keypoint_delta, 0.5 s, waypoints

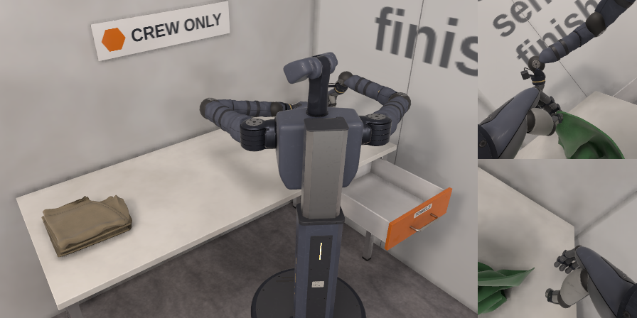R 437 925 2006, 1 100 -5, -34 5 94, 46, tips 15 16 124, 21 78 125, 4 77 125, -13 79 122, -28 81 109. L 321 891 1837, 56 79 24, -72 61 -32, 0, tips 17 -49 121, 20 -58 125, 5 -54 125, -13 -51 122, -28 -53 109. Base. Camera 1877, -2 51 86, 100 4 0

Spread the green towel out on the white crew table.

R491521512495500501474499482t500501500i500499500m500500500r500499500 L501500500499500502499501501t503469480i500526488m500510495r500499500l500500500 B500500500
